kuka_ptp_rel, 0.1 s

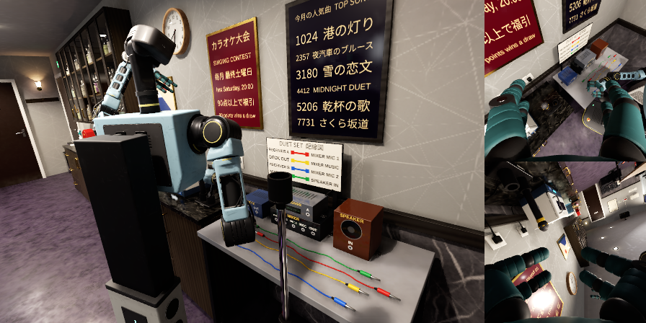R joints -17 14 -31 124 60 -30 -123, 381 69 286, 52 85 -9, -77 51 39, 38, tips 19 -27 111, 19 27 111, -19 27 111, -19 -27 111. L joints 102 58 -44 80 -63 103 -112, 467 268 696, 33 -68 -66, -90 -43 0, 112, tips 19 66 131, 19 -66 131, -19 -66 131, -19 66 131. Torso joints 849. Base. Camera -527 -589 651, 86 43 -28, 42 -90 -8

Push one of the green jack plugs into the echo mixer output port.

R: PTP_REL {A1 1.09, A2 0.41, A3 0.10, A4 -1.18, A5 -0.60, A6 -1.35, A7 -0.57}
